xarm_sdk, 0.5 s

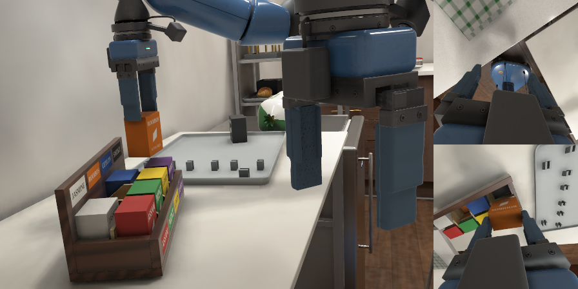R 595 -343 181, 1 -1 -100, -64 -77 0, 61. L 562 156 165, 0 0 -100, 0 -100 0, 94. Base. Camera 787 418 287, -39 -89 -23, -91 42 -8
right.set_servo_cartesian([594.6, -343.1, 180.7, 179.9, -0.6, -39.9])
right.set_gripper_position(551)
left.set_servo_cartesian([561.9, 155.7, 164.8, -179.9, 0.0, 0.0])
left.set_gripper_position(850)
base.move(0.0, 0.0, 0.0)

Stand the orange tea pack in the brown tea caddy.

right.set_servo_cartesian([661.6, -247.4, 183.3, 180.0, -0.4, -28.9])
right.set_gripper_position(538)
left.set_servo_cartesian([562.0, 155.9, 164.8, -180.0, 0.0, 0.0])
base.move(-0.1, 0.1, 0.0)
